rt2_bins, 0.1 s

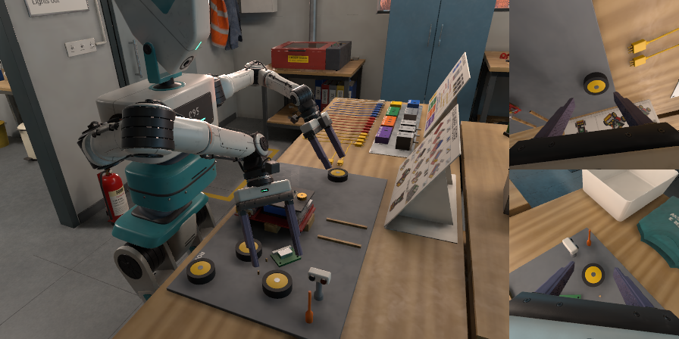R 475 -200 102, 39 -41 -82, -73 -69 0, 94. L 463 368 85, 53 -10 -84, 21 98 2, 94. Base. Camera 732 -789 658, -41 79 -46, 90 43 -5

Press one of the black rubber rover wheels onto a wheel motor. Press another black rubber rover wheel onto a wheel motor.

0 128 127 119 127 127 130 68 130 130 123 127 126 140 68 128 128 128
